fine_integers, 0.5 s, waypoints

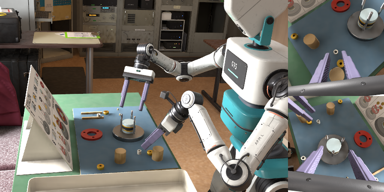R 500 -181 127, 25 52 -82, 90 -44 0, 74. L 458 27 66, 52 -27 -81, -46 -89 0, 35. Base. Camera 689 1236 766, -16 -91 -38, -99 14 7
49988,-18060,12749,-23108,-14470,-7331,7438,45811,2749,6618,27755,-6740,8979,3485,0,0,0

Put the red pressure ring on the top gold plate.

59796,-20430,12600,-24544,-11932,-8468,10578,45815,2755,6603,27763,-6739,8975,3485,9,4,2
